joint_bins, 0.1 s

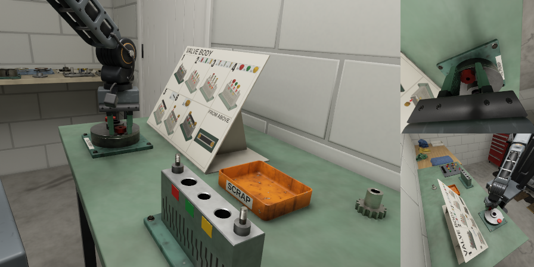R joints -23 21 111 0 49 -44, 447 163 65, 0 -1 -100, -92 39 0, 33. Torso joints 467. Camera 154 -492 297, 62 72 -33, 77 -64 4

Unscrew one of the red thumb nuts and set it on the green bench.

127 128 128 128 128 175 90 128
